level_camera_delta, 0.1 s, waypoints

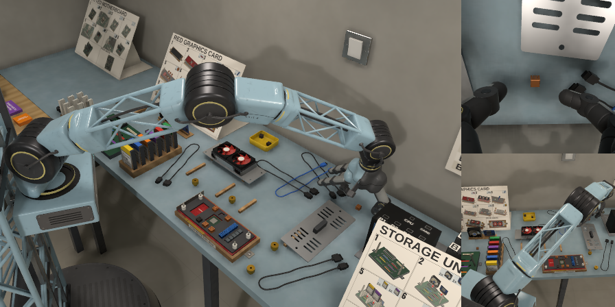R 404 943 999, 7 97 22, -73 -10 67, 70, tips 0 -56 176, 30 125 157, 0 38 167, -30 125 157. Base. Camera 983, 0 61 79, 100 0 0

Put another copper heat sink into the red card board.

R500506499500500500477t500513491i500500500m500487494r500499500 B500500500
